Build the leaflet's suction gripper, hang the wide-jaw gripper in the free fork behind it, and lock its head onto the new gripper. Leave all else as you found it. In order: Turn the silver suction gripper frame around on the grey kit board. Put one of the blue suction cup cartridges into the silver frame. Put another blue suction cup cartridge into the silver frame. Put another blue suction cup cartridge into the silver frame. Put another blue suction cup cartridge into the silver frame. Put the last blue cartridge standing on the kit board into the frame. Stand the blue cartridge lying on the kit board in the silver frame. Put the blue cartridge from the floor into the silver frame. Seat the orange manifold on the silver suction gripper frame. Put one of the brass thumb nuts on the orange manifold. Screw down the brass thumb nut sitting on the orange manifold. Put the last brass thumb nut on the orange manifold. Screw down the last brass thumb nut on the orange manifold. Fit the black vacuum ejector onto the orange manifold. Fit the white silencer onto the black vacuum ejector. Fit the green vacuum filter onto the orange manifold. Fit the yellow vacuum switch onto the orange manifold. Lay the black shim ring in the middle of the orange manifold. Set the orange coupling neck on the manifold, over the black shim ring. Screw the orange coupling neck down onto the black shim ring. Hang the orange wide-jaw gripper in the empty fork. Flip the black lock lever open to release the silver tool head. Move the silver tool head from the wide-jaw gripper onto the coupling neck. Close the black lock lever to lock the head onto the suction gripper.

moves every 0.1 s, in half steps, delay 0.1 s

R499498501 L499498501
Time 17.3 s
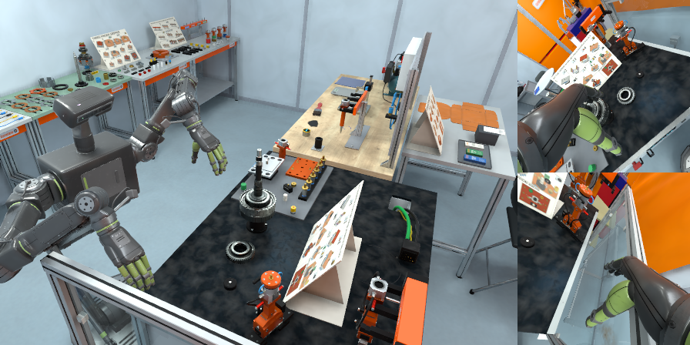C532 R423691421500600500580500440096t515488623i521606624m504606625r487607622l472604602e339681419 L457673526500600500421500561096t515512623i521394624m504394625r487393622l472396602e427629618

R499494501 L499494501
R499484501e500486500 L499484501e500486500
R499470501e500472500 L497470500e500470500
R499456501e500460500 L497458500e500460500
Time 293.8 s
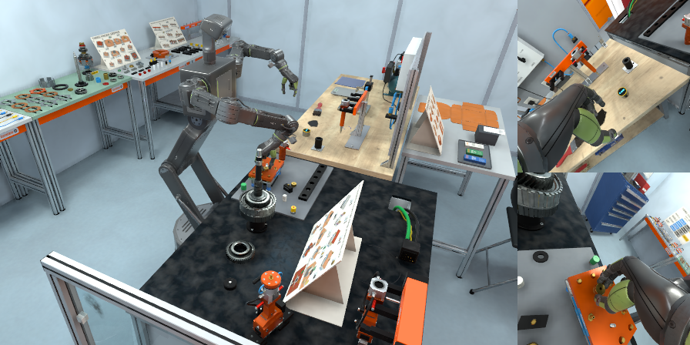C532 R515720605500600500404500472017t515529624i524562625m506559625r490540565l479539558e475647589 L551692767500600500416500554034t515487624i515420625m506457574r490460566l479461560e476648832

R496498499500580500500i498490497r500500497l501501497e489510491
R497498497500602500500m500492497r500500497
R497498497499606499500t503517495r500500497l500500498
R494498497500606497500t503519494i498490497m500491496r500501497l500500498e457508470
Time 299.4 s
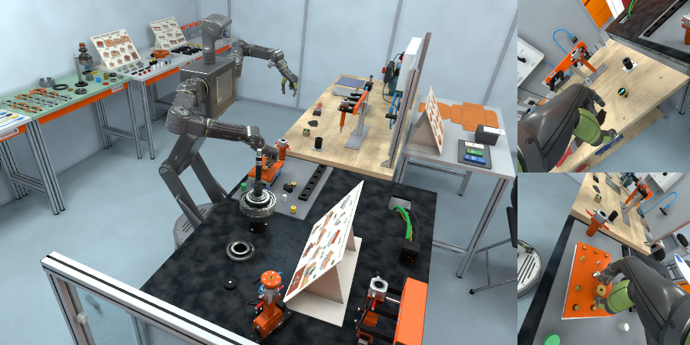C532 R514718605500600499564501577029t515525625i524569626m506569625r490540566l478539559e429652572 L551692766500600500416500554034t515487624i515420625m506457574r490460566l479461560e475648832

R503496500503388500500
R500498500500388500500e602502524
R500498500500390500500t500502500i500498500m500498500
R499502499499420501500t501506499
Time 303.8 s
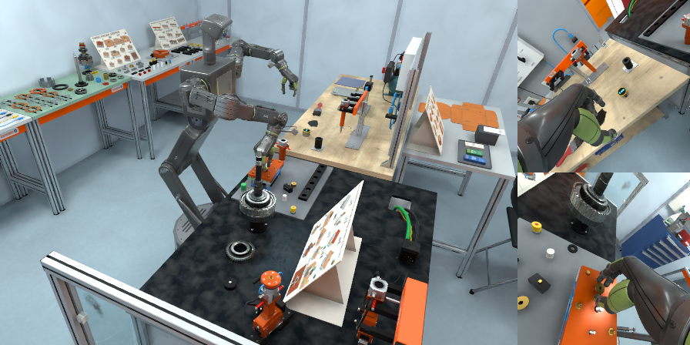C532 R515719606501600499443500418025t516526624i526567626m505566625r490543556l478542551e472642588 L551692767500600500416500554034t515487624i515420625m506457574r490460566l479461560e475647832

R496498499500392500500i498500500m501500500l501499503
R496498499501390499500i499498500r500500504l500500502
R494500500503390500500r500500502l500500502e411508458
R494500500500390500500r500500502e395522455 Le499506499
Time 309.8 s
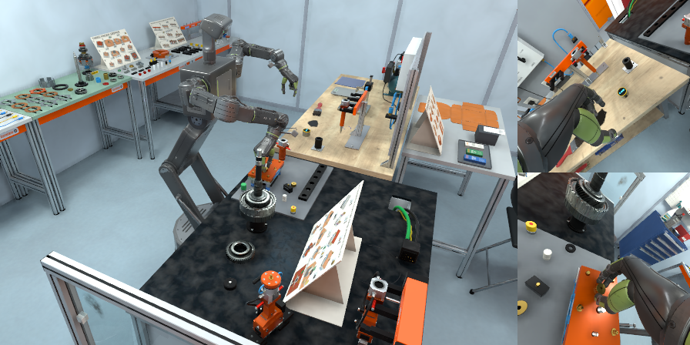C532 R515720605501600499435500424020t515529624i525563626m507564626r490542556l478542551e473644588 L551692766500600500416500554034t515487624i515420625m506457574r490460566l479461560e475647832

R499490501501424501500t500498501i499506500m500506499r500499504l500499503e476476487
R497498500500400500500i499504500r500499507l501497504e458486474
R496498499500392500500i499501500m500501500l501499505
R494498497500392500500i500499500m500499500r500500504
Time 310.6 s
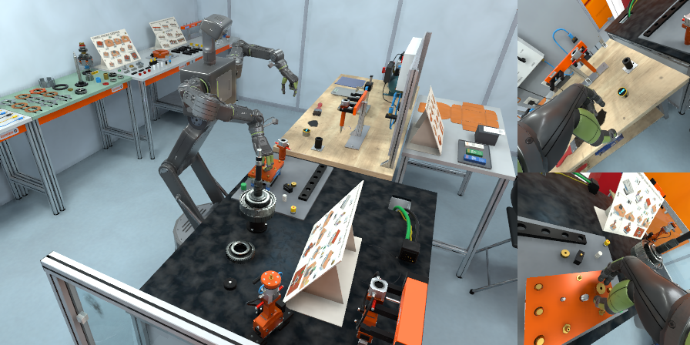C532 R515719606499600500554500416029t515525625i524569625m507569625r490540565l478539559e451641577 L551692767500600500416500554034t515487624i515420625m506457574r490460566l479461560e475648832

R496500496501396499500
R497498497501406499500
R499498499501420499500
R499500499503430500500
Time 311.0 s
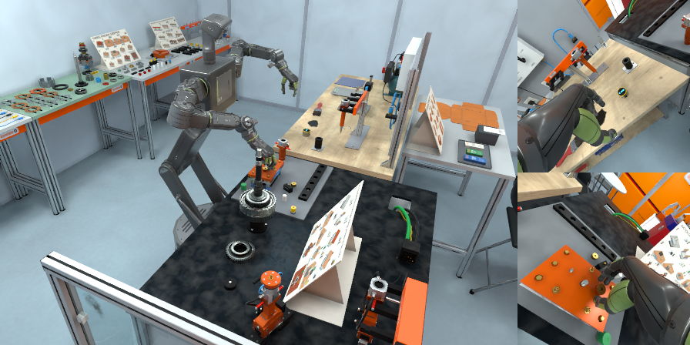C532 R514719606500600499597500476029t515525625i524569625m507569625r490540566l478539559e429645573 L551692766500600500416500554034t515487624i515420625m506457574r490460566l479461560e475647832

R500498497503436500500
R500498497501440499500
R500498497501442499500e503506500
R500498497500442500500e503520497
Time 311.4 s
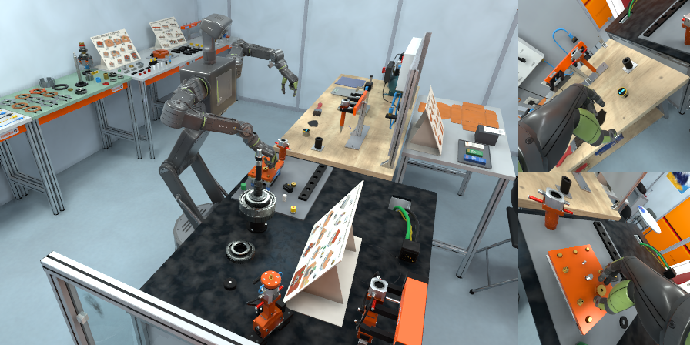C532 R514719605500600500597500524029t515525625i524569625m507569625r490540566l478539559e424644573 L551692767500600500416500554034t515487624i515420625m506457574r490460566l479461560e475647832

R499500499500436500500e511530497
R499500499500430500500e523536497
R500498500501424499500e534538498
R500496500501414499500
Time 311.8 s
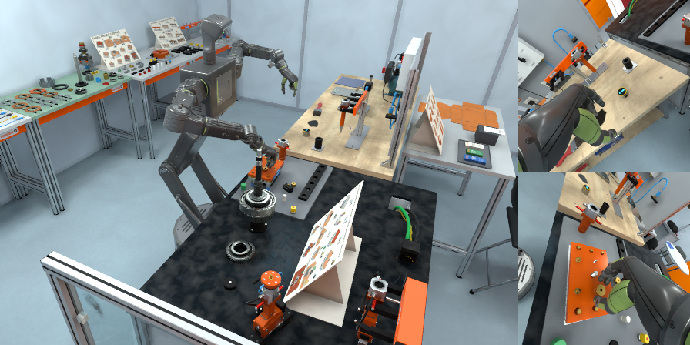C532 R514719605500600499576501565029t515525625i524569625m507569625r490540566l478539559e427650572 L551692766500600500416500554034t515487624i515420625m506457574r490460566l479461560e475648832

R500498500500402500500
R500498500500394500500
R500498500501392501500t500502500i500498500m499498500
R500504500501422501500t500505499
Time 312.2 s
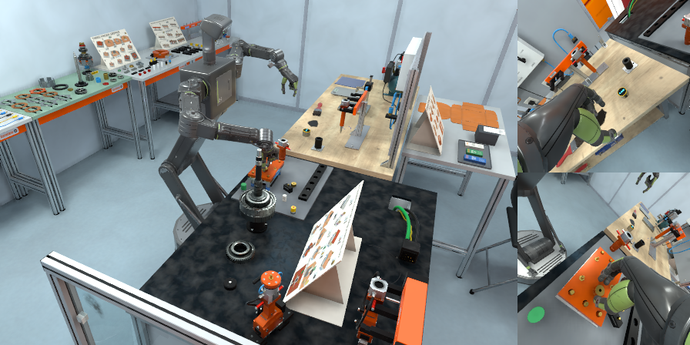C532 R514718605501600500516500599029t515525625i524569625m507569625r490540566l478539559e442655574 L551692766500600500416500554034t515487624i515420625m506457574r490460566l479461560e475648832

R499510501500466500500t500502500i500499500m500499500
R496510499497492500500i500495500m500495500
R494506500497498500500
R497504500499498501500i500495500m500496501
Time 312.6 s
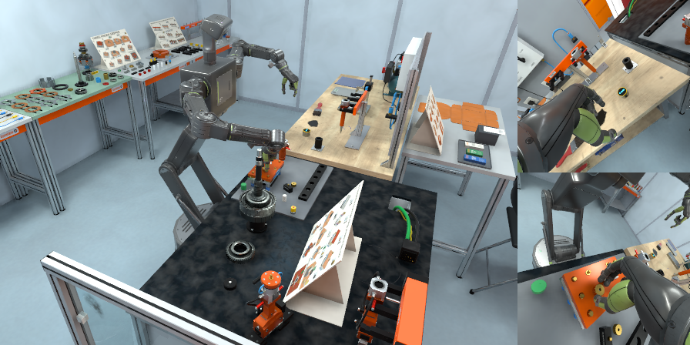C532 R515720605501600501480500598024t515526625i524566625m506565625r490540566l478539559e451657576 L551692767500600500416500554034t515487624i515420625m506457574r490460566l479461560e475648832

Ri500495500m500496500
Ri500495500m500495500
Ri500495500m500495500
Rt500508498i499498499m500498499 L497498500
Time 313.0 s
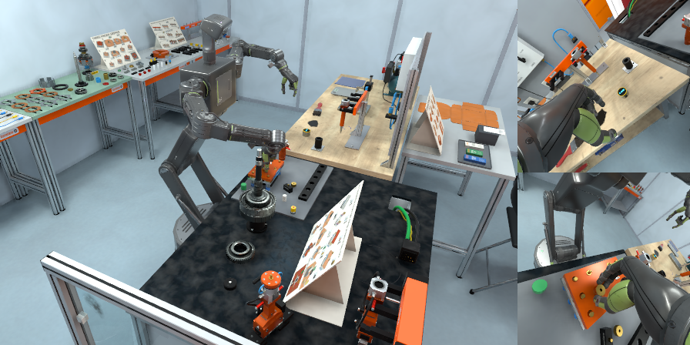C532 R515720605500600501479499598019t515526625i524560626m506560625r490540566l478539559e451657576 L551692767500600500416500554034t515487624i515420625m506457574r490460566l479461560e475648832

R497502497497532500500t501517495i498495497m500496497r500500498l501501498
R497502497497574500500t502524492i498491496m499492495r500500497e431490481
R496502499499600499500l501500497
R494502500499608499500i498490496m499491496r500500497l500500498
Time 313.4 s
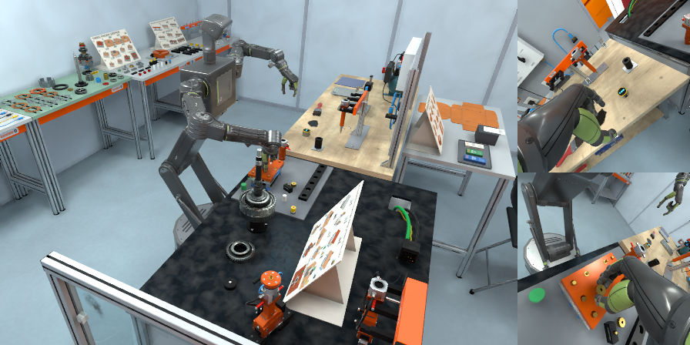C532 R515720605500600500504500600016t514529624i524560625m506560625r490541564l479540557e445656575 L551692767500600500416500554034t515487624i515420625m506457574r490460566l479461560e475647832

R496500501499600499500t503521494r500500497l500500498e420486489
R496500501500590500500i498490497m500490496l500500498
R496500501500582500500r500500497l501501498e451482498
R496500501500574500500 Le499504501
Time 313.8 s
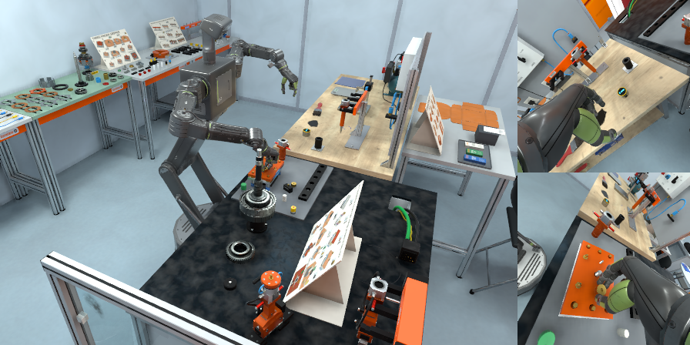C532 R515720605500600499569501572016t513529624i523560625m506560625r490540561l479540555e429654572 L551692767500600500416500554034t515487624i515420625m506457574r490460566l479461560e475647832

R494502503501568499500t505520493r500501497l500501498
R494502503501566499500
R494502503500566500500
R493502504499568501500i498489496r500501498l500501499
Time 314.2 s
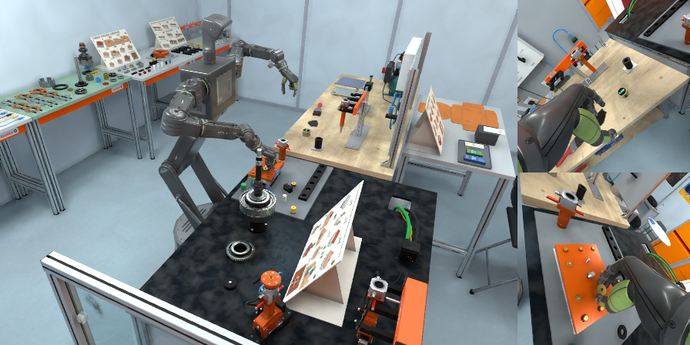C532 R515720605500600500596500529016t513530624i524560625m506561625r490541558l479541552e423652572 L551692767500600500416500554034t515487624i515420625m506457574r490460566l479461560e475648832

R494500506500570500500
R496500504499576499500
R496500504499588499500
R496500504500598500500
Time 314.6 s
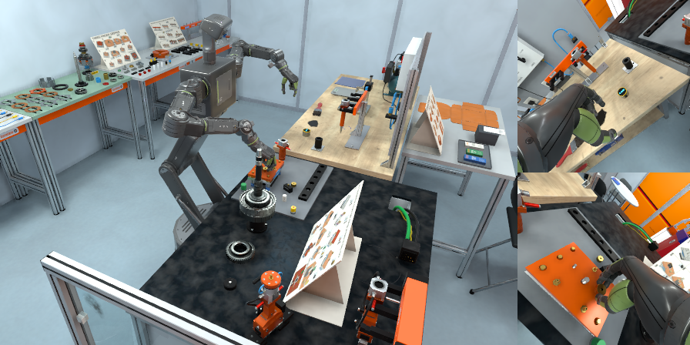C532 R515720605500600500599500484016t514530624i524560625m506561625r490542556l478542551e426654572 L551692766500600500416500554034t515487624i515420625m506457574r490460566l479461560e475648832

R497500506500604500500e600508511
R497500506500606500500t505519494m499488495r499501500
R497498506497606500500
R497498506499606501500e600516534
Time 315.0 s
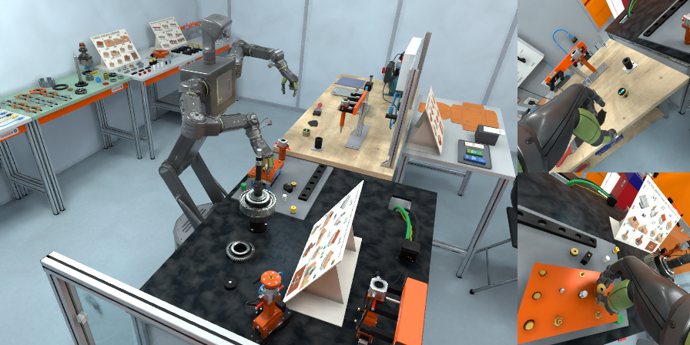C532 R515720605501600500564500423016t514530624i524561625m506561625r490542556l478542551e444656574 L551692766500600500416500554034t515487624i515420625m506457574r490460566l479461560e475648832

R498498507500606500500e596486538
R498498507500606500500e589456539
R500498506499608501500e579442544 Le500500500
R501498504499588499500t501510497i499492497m500494497e559450538
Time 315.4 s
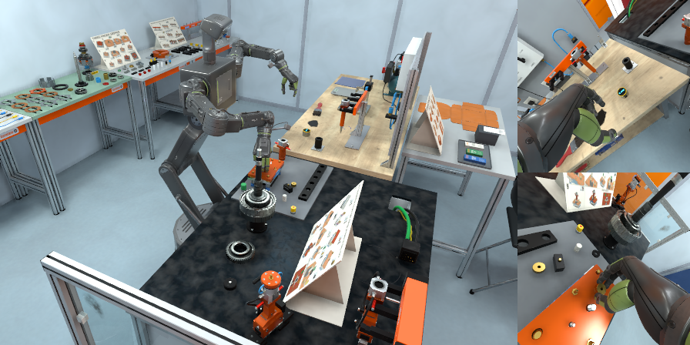C532 R514721605500600500481500402015t516531624i524562626m505560625r489543556l478542551e464654582 L551692766500600500416500554034t515487624i515420625m506457574r490460566l479461560e475648832

R501496504499548499500t499501500i500499500m500499500e529466522
R500494503t499498500i500501500m500502500
R500488503501504499500t500496500i499503500m500503500e506482506
R499486501501480499500t500494500i499506499m500506499r500499502l500499501e494470500
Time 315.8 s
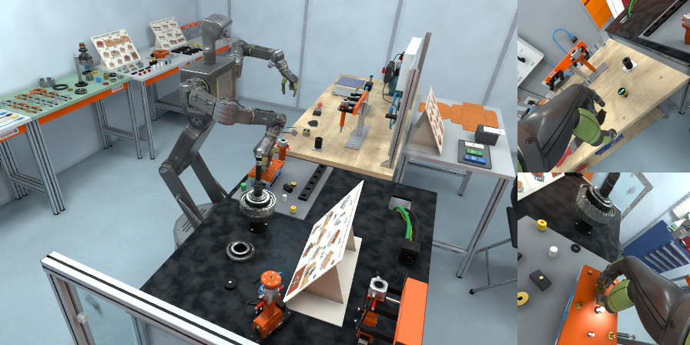C532 R515720605500600499443499418018t516530624i525564626m505563626r489543556l478542551e471647587 L551693767500600500416500554034t515487624i515420625m506457574r490460566l479461560e475648832

R500490500501436499500t500496500i499505499m501506499l501498503e479472490
R496498499500404500500r500498506l501497504e455482474
R496496499500392500500i500501500r500499504l501499505
R493500498500392500500i500499500m500500501
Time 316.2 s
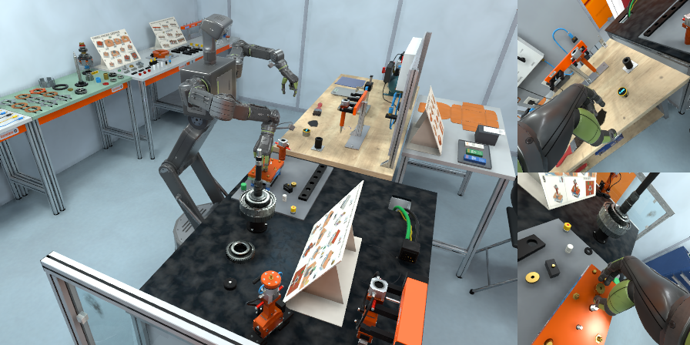C532 R515719606500600500471500404029t515525624i524569625m505569625r490541558l478540553e467642584 L551692767500600500416500554034t515487624i515420625m506457574r490460566l479461560e475648832

R496498499501392499500r500500502l500500503
R497500500503390500500m500499500
R497498500501388501500r500500502l500500502e380526463
R496500499500394500500r500500502
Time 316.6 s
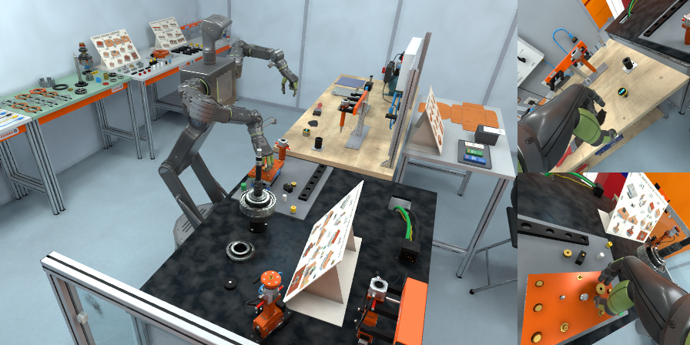C532 R515719606500600500550500413029t515525624i524569625m506569626r490541563l479539558e448641576 L551692767500600500416500554034t515487624i515420625m506457574r490460566l479461560e475648832

R497500497501402499500r500500502
R497500497501410499500
R499498499501424499500r500500501
R500498497503436500500
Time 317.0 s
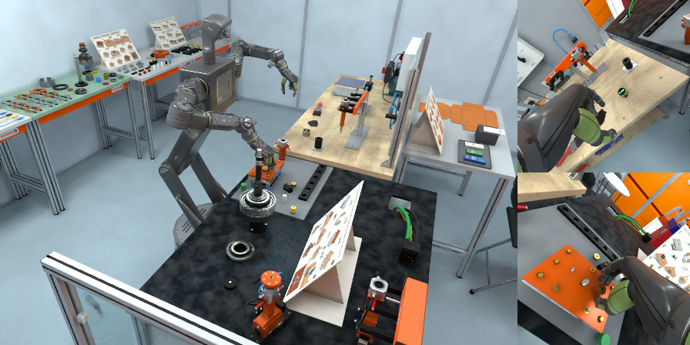C532 R514719606499600499598500480029t515525624i523569625m506569625r490540565l478539559e428645573 L551692766500600500416500554034t515487624i515420625m506457574r490460566l479461560e475648832

R500498497503442500500e487488501
R500498497501444499500
R500498497501444499500e499512499
R500498497500442500500
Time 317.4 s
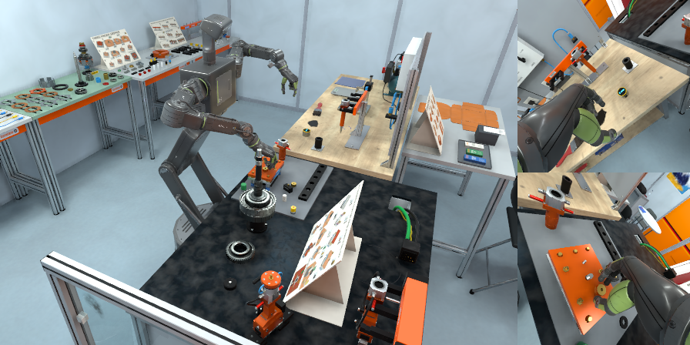C532 R514719605500600500597500525029t515525624i523569625m506569625r490540566l478539560e425644573 L551692767500600500416500554034t515487624i515420625m506457574r490460566l479461560e475648832

R499500499500442500500e511528497
R500498500500438500500e520536497
R497500500501424501500e533540499 Le500498500
R500498500503412500500
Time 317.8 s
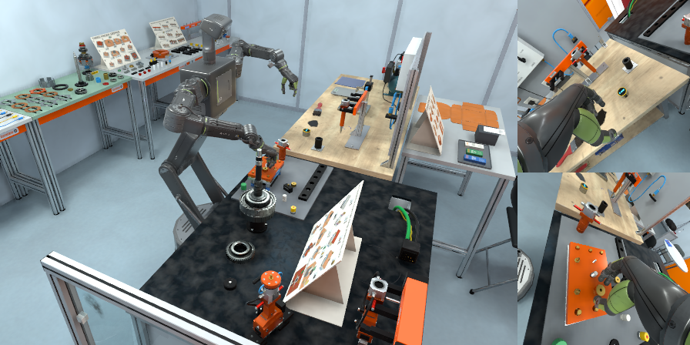C532 R514719605500600499581500558029t515525624i523569625m506569625r490540566l478539560e427650572 L551692767500600500416500554034t515487624i515420625m506457574r490460566l479461560e475648832

R500498500501402499500
R500496500501394499500
R500498500500390500500e599506521
R500498500500392500500t500502500i500498500m500498500
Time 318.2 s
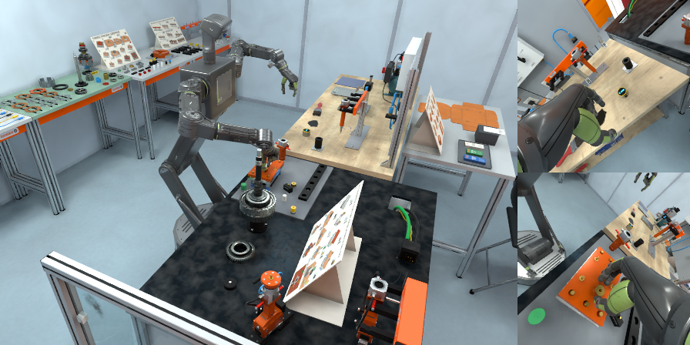C532 R514719605500600500518500598029t515525624i523569625m506569625r490540566l478539560e441655574 L551692766500600500416500554034t515487624i515420625m506457574r490460566l479461560e475647832

R500504500500426500500t500503500
R497512500499468501500t500501500
R496510499497492500500t500503500i500496500m500496500
Rt500498500i500496500m500496500
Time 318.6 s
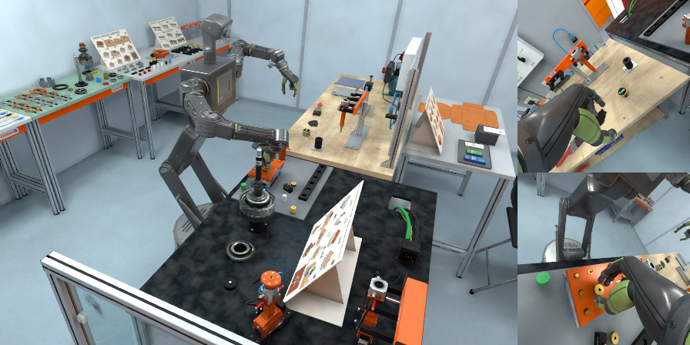C532 R515720605501600501465499594025t515526624i523567625m506567625r490540566l478539560e455656578 L551692767500600500416500554034t515487624i515420625m506457574r490460566l479461560e475647832

R499500499500498500500i500496500m500496500
Ri500496500m500496500
Ri500496500m500496500
Ri500501500m500496500
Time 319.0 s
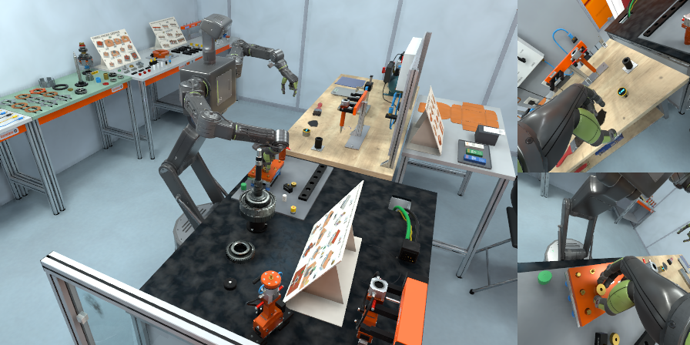C532 R515721605500600500463500593022t515525624i524562625m506562625r490540566l478539560e456657578 L551692767500600500416500554034t515487624i515420625m506457574r490460566l479461560e475647832

Rt500503500i500498500m500499500
Rt500510498i499495498m500497498r500500498l501500498
R497498497500510500500t501518496i499491497m500493496r500500497
R496500499499548499500l501500497e459492484
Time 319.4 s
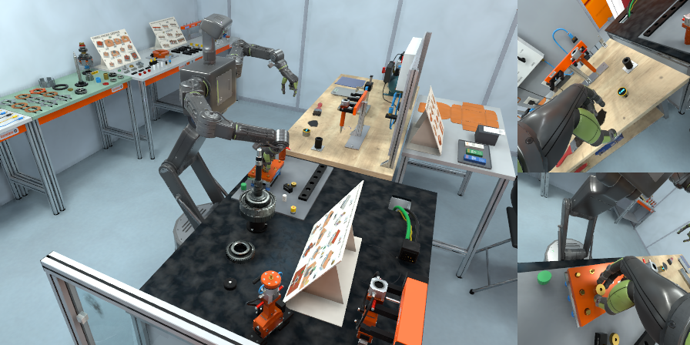C532 R515721605500600500464500593018t515528624i524561625m506560625r490540565l479539559e456656578 L551692767500600500416500554034t515487624i515420625m506457574r490460566l479461560e475647832

R497500500499584499500t502516496i498490497m500491497r500500497
R494500500500602500500t503517495i498490497r500500497l501500498
R496502499499606501500t506519494i498490497m499490496l500500498
R496500501499604501500r500500497l500500498e414484486
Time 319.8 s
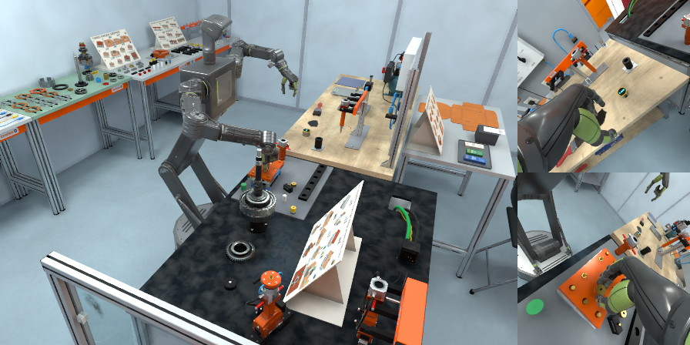C532 R515720605500600500523500597016t513529624i524560625m507560625r490540561l479539556e443656574 L551692767500600500416500554034t515487624i515420625m506457574r490460566l479461560e475648832

R494500500500600500500m499489495l500500498
R493500501500586500500r500501497l500501498
R491500503499572499500
R493502504499566499500
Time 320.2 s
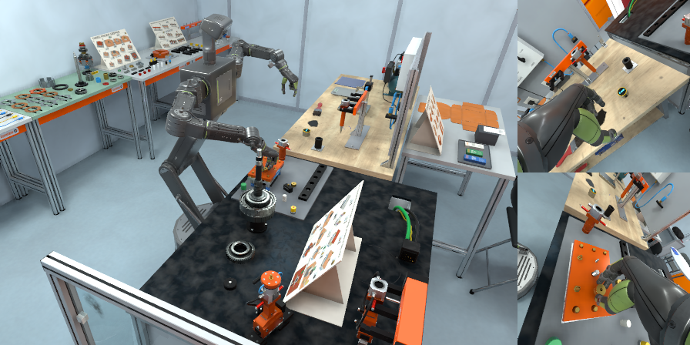C532 R515720605500600500575500566016t514529624i524560625m506560625r490540559l479540553e427653572 L551692767500600500416500554034t515487624i515420625m506457574r490460566l479461560e475647832

R493502504500566500500t506519494i498489496r500501498l500501498
R493500504501566501500
R493500504501566501500
R493502507499570501500r500502499
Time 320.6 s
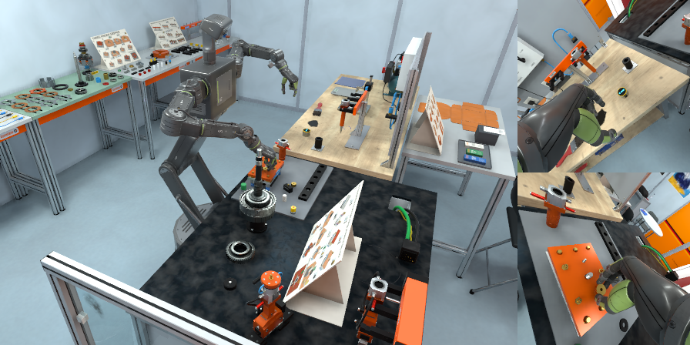C532 R515720604500600500599500517016t514529624i524560625m506560625r490542556l478541551e422652572 L551692766500600500416500554034t515487624i515420625m506457574r490460566l479461560e475647832

R493500507499576501500
R496500507500582500500
R497500506500590500500
R498500507497598500500e595510508
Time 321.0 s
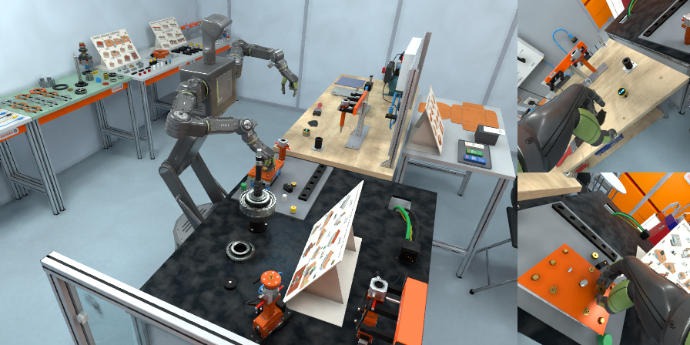C532 R514720605500600500592500460016t515529624i524560625m506560625r490543555l478541551e427654572 L551692766500600500416500554034t515487624i515420625m506457574r490460566l479461560e475647832

R498498507497604500500
R498498507499598501500e607508524
R498498507499562501500
R498498507499524501500
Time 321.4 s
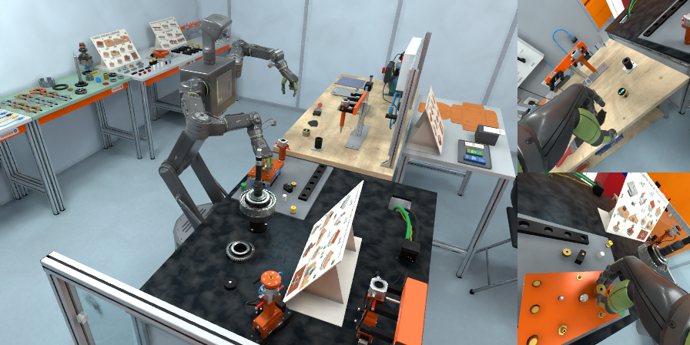C532 R514721605501600500544500410016t513529624i524560625m506560625r490543555l478541551e446657575 L551692766500600500416500554034t515487624i515420625m506457574r490460566l479461560e475647832

Rt508518494
hold
R500498506500502500500t509522492i497487495m499486493
R500498506500520500500t509532486i496482492m499481490r499500501
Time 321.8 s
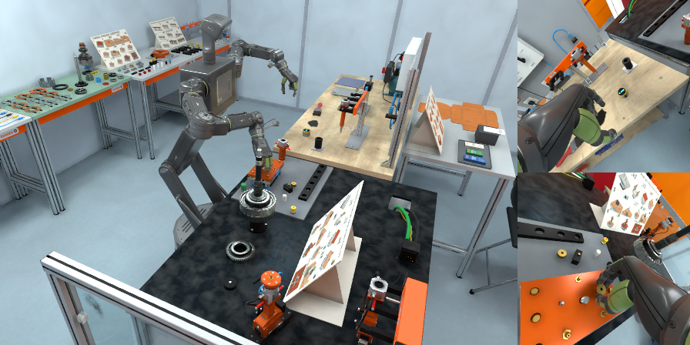C532 R514721605501600500540499408016t514530623i524560625m506560625r490543555l478541551e450657576 L551692766500600500416500554034t515487624i515420625m506457574r490460566l479461560e475647832

R500498506500540500500t509533485i496481492
R500498506500550500500m498480489
R501498507500552500500m495479489e546500519
R500498506500552500500r500500499e546480519
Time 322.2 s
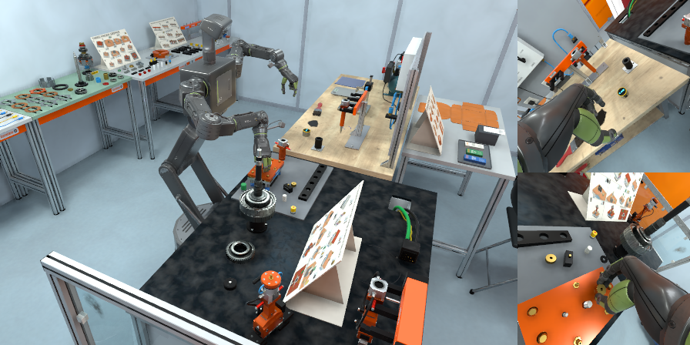C532 R514721605501600500512500401015t515530623i523560625m505560625r489543556l478541551e456659578 L551692766500600500416500554034t515487624i515420625m506457574r490460566l479461560e475647832

R499498504500552500500e546474522
R499498504501552501500e542472520
R497496508501552501500t496524490i498486494m497477488e541470522 Le500502500
R496498513501550501500t494515493i498486494m497483492e536470523
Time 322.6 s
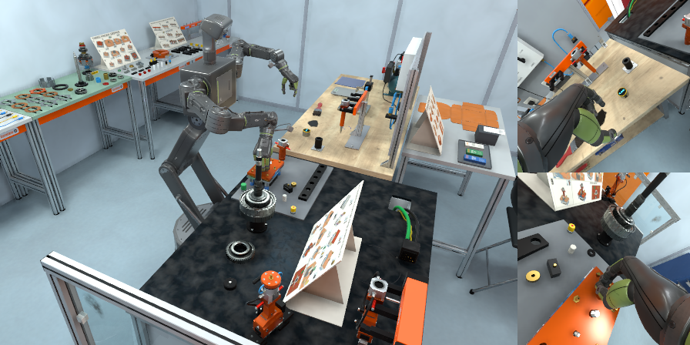C532 R515721604501600500473500404000t526548617i522553623m508557623r490543556l478541551e464654582 L551692766500600500416500554034t515487624i515420625m506457574r490460566l479461560e475647832

R497498514501548501500e534472523 Le503502500
R500498514501530501500t494515493i498483493m497484493e524484516
Rt494515492i498482493m495483492
R498502510t495516492m496482492
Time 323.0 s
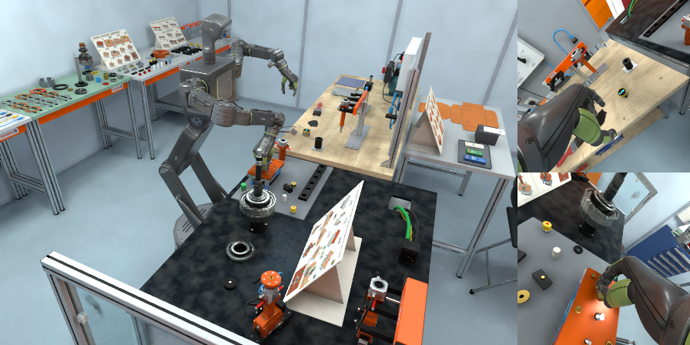C532 R515720604500600499448500415000t525549618i526555625m508554624r490543556l478541551e470648585 L551692766500600500416500554034t515487624i515420625m506457574r490460566l479461560e475648832

Rt496517491m496482491
R500498503500500500500t496518491i491482492m497482491
Rm498482491
Ri493481492
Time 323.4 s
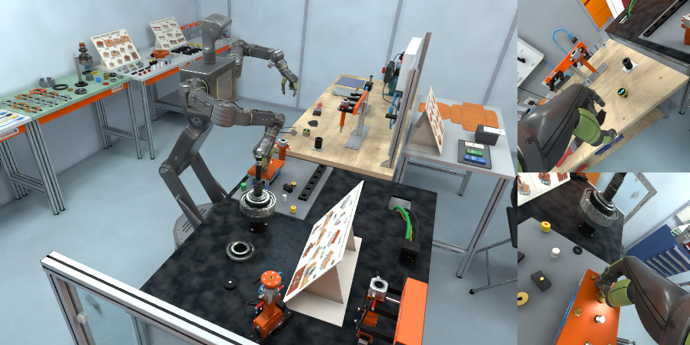C532 R514720603500600499448499415000t516552617i523554625m506551624r490543556l478541551e470648585 L551692766500600500416500554034t515487624i515420625m506457574r490460566l479461560e475647832

Rt503516491i498478490
Ri498477490
Rt502509495i497485493m499490493r500499501l500500501
Rt500491503i499500498m500504499r500498504l501499503
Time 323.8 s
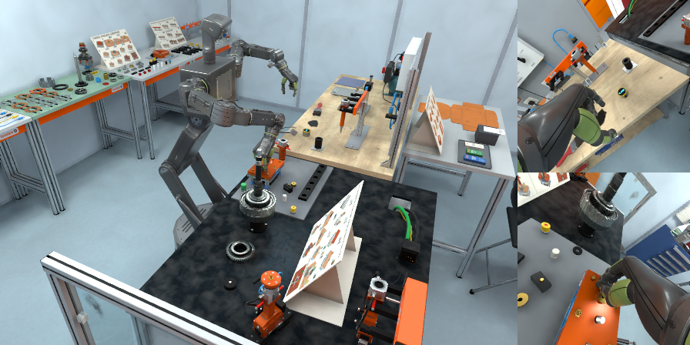C532 R514720603500600499448499415000t516552618i523554626m505550624r490543556l478541551e470648585 L551692766500600500416500554034t515487624i515420625m506457574r490460566l479461560e475647832

Rt499474506i501516501m500517501r500498508l501498507
Rt499471506m502519501r500499505l501499505
Rt498468507i501512500
Rt498465507m501509501r500500502l500500502
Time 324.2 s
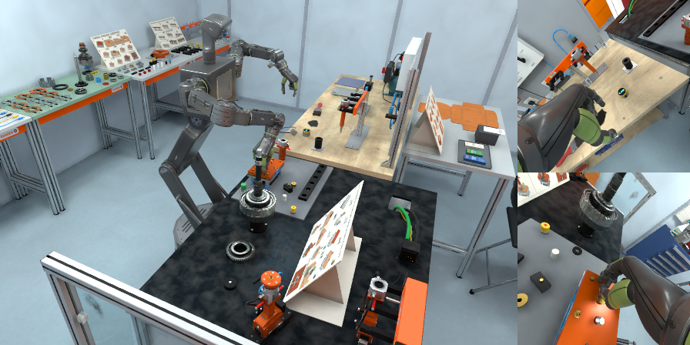C532 R514720603500600499447499415003t518548617i524568627m505564623r490541563l479540557e470648585 L551692766500600500416500554034t515487624i515420625m506457574r490460566l479461560e475647832

R503500511t496462507i500502499m502508502
Rt497460507i499500500m502508503r500500502l500500502
Rt496457506m502507503r500500502
Rt496457506m500501501l501500501
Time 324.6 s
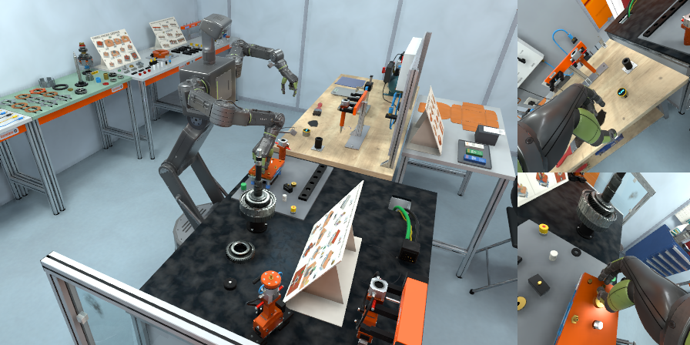C532 R514719602500600498447499415015t518541619i524570626m507572625r490541565l478540559e469648585 L550692766500600500416500554034t515487624i515420625m506457574r490460566l479461560e475647832

Rt495457505m499497500r500499501
Rt495456504
Rt494455503
Rt493455502
